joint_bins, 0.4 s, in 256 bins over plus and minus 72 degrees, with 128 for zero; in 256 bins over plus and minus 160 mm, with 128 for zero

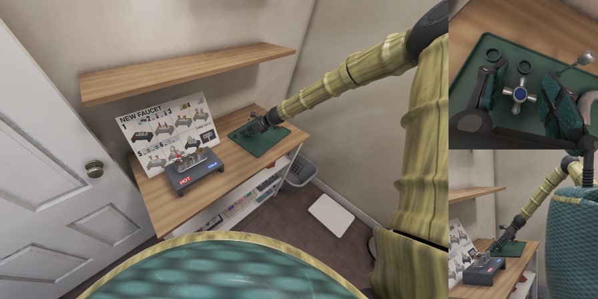R joints 126 20 20 100 -133 8 -105, 857 -104 41, 42 50 -76, 76 -65 0, 54. Torso joints 586. Base. Head 3 46. Camera 131 4 616, 70 4 -72, 5 -100 0

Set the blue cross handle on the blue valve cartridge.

136 124 126 133 131 129 132 95 128 128 128 128 128 128
